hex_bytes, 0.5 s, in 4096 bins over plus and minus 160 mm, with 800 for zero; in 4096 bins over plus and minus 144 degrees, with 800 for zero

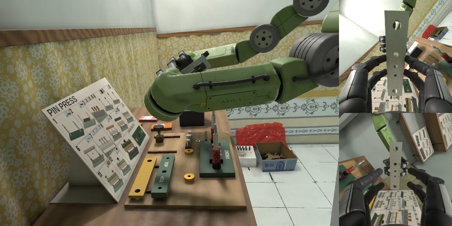R 40 136 834, -12 -1 -99, -49 -87 7, 55, tips 18 -35 147, 18 35 147, -18 35 147, -18 -35 146. L 12 146 730, 10 9 99, 53 84 -13, 34, tips 18 25 146, 18 -25 146, -18 -25 146, -18 25 146. Base. Camera 420, -3 31 95, 100 9 0

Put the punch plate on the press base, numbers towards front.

80080080080080080090F8008008008008008008008008008008008008027FB85381B83181BD98800800800800800800800800800800800800800800800
